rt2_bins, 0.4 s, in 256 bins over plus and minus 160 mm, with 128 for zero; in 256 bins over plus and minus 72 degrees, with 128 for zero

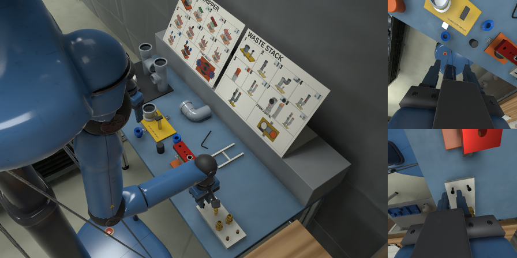R 327 -267 67, 0 0 -100, 98 -17 0, 22. L 338 131 201, 0 0 -100, 18 -98 0, 57. Base. Camera -120 -689 1204, 44 47 -77, 72 -69 0

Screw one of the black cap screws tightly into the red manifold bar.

0 128 129 126 128 128 129 196 128 128 128 128 128 128 102 128 128 128
